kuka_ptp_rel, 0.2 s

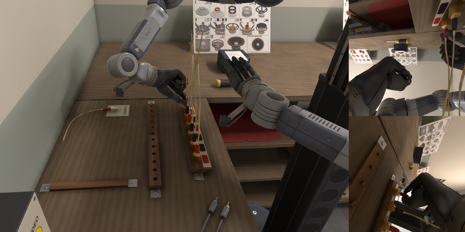R joints 24 82 -122 71 -59 111 -37, 310 -178 65, -71 34 -62, -43 -90 0, 1, tips 14 34 125, 16 57 127, 6 43 74, -10 40 66, -21 39 59. L joints -50 -25 -4 120 79 -39 136, 197 -150 196, 34 -82 46, 48 57 66, 0, tips 15 -41 123, 22 -51 126, 4 -50 125, -12 -51 122, -27 -53 109. Torso joints 632. Base. Camera 466 542 493, -14 -82 -56, -99 15 3

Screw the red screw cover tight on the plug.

R: PTP_REL {A1 12.07, A2 -0.87, A3 1.27, A4 2.48, A5 7.78, A6 -6.16, A7 10.28}
R: GRIP(0.0)
R: SET_thumb({thumb_x 0.5, thumb_y 6.3, thumb_z -1.8})
R: SET_index({index_x 1.2, index_y -5.8, index_z -1.6})
R: SET_middle({middle_x 0.3, middle_y 0.1, middle_z -2.8})
R: SET_ring({ring_x 0.0, ring_y -0.1, ring_z -3.1})
R: SET_little({little_x 0.9, little_y -0.1, little_z -2.9})
L: PTP_REL {A1 0.01, A2 -0.09, A3 0.05, A4 0.14, A5 0.02, A6 -0.06, A7 0.02}
